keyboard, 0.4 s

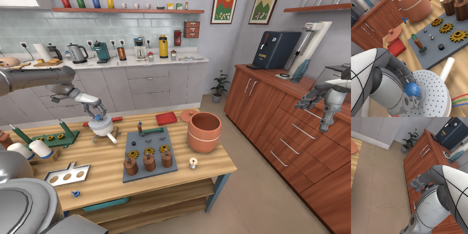R 435 238 311, 0 100 0, 31 0 95, 104, tips 9 -10 133, 25 112 135, 7 113 135, -11 113 131. L -462 442 568, -1 100 -1, -97 -1 -25, 23, tips 15 -30 134, 26 -70 135, 6 -70 135, -11 -45 61. Base. Head 18 38. Camera 610, 0 62 78, 100 0 0

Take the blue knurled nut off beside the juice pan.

L> f1 s1 q36 j1 x15 ring 0 -2 -1
